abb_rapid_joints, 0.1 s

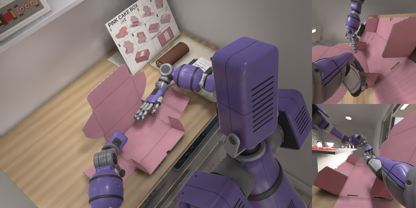R joints 78 29 -53 49 124 -90 -66, 497 -107 42, -47 46 -76, 21 89 41, 30, tips 56 104 74, 27 144 97, 4 154 102, -18 145 97. L joints 71 51 -58 104 77 -41 -52, 542 116 56, 48 -7 -87, -11 98 -14, 0, tips 17 -37 106, 19 -51 108, 6 -46 62, -10 -43 56. Torso joints 448. Base. Camera 0 474 1178, 39 -45 -80, -78 -63 -2
T_ROB_R: MoveAbsJ [77.5,29.0,-52.8,48.8,124.1,-90.0,-66.0], vmax, fine, tool0;
T_ROB_R: g_MoveTo 29.9;
T_ROB_R: Set_thumb [55.5,103.6,74.4];
T_ROB_R: Set_index [26.7,143.5,96.7];
T_ROB_R: Set_middle [4.3,153.6,102.0];
T_ROB_R: Set_ring [-18.1,145.1,96.9];
T_ROB_L: MoveAbsJ [71.0,51.0,-57.9,103.7,77.2,-41.3,-52.2], vmax, fine, tool0;
T_ROB_L: g_MoveTo 0.0;
T_ROB_L: Set_thumb [16.7,-37.2,105.5];
T_ROB_L: Set_index [19.1,-51.2,108.1];
T_ROB_L: Set_middle [6.5,-45.7,61.9];
T_ROB_L: Set_ring [-10.5,-42.7,55.8];
Set_torso [448.4];
Set_base [0.0,0.0,0.0];

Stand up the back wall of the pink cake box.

T_ROB_R: MoveAbsJ [77.5,27.8,-53.4,45.8,123.4,-92.3,-68.6], vmax, fine, tool0;
T_ROB_R: Set_thumb [55.6,103.6,74.4];
T_ROB_R: Set_middle [4.3,153.9,101.7];
T_ROB_R: Set_ring [-18.0,145.5,96.9];
T_ROB_L: MoveAbsJ [70.6,50.6,-58.2,102.6,77.5,-41.1,-53.2], vmax, fine, tool0;
T_ROB_L: Set_thumb [16.6,-36.6,105.4];
T_ROB_L: Set_index [19.0,-52.5,108.5];
T_ROB_L: Set_middle [6.4,-45.6,62.6];
T_ROB_L: Set_ring [-10.4,-41.9,56.2];
Set_base [0.1,0.0,0.0];
